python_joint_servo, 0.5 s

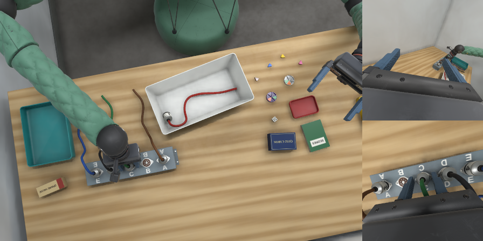R joints 119 73 -123 102 -98 64 39, 798 -581 67, 38 -6 -92, -15 -99 0, 45. L joints 57 27 -29 111 -110 52 1, 826 13 344, 51 -86 -7, -86 -51 3, 110. Torso joints 498. Camera 821 -398 1105, -11 4 -99, 34 94 0
right.servo_j([2.070, 1.271, -2.144, 1.773, -1.703, 1.125, 0.674])
right.gripper.move(0.045)
left.servo_j([0.988, 0.468, -0.514, 1.937, -1.920, 0.900, 0.012])
left.gripper.move(0.110)
torso.move(0.498)

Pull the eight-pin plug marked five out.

right.servo_j([2.065, 1.271, -2.143, 1.772, -1.704, 1.122, 0.675])
right.gripper.move(0.005)
